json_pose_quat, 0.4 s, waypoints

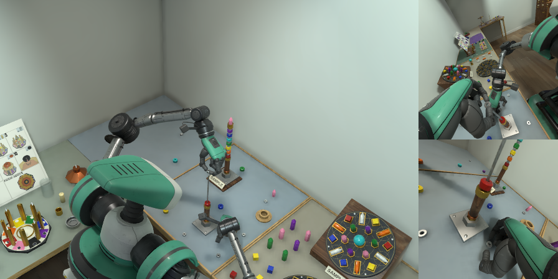R 459 -74 772, -11 17 -98, 86 51 -1, 16, tips 17 25 107, 17 68 107, 6 44 74, -10 40 66, -21 39 60. L 456 4 1055, -25 -2 -97, -11 99 0, 4, tips 18 -33 106, 19 -59 108, 6 -44 68, -10 -42 60, -21 -41 55. Base. Camera -414 -885 2257, 54 55 -64, 74 -68 4
{"right": {"position": [0.459, -0.074, 0.772], "rotation": [0.088, -0.494, -0.864, -0.047], "gripper": 0.016, "thumb": [0.017, 0.025, 0.107], "index": [0.017, 0.068, 0.107], "middle": [0.006, 0.044, 0.074], "ring": [-0.010, 0.040, 0.066], "little": [-0.021, 0.039, 0.060]}, "left": {"position": [0.456, 0.004, 1.055], "rotation": [0.127, 0.053, -0.990, 0.006], "gripper": 0.004, "thumb": [0.018, -0.033, 0.106], "index": [0.019, -0.059, 0.108], "middle": [0.006, -0.044, 0.068], "ring": [-0.010, -0.042, 0.060], "little": [-0.021, -0.041, 0.055]}, "base": [0.000, 0.000, 0.000]}

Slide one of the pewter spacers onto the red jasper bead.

{"right": {"position": [0.459, -0.074, 0.773], "thumb": [0.017, 0.026, 0.107], "middle": [0.006, 0.044, 0.075], "ring": [-0.010, 0.041, 0.066]}, "left": {"position": [0.458, 0.004, 1.049], "rotation": [0.128, 0.053, -0.990, 0.005], "gripper": 0.000, "thumb": [0.018, -0.036, 0.106], "index": [0.019, -0.057, 0.107]}}
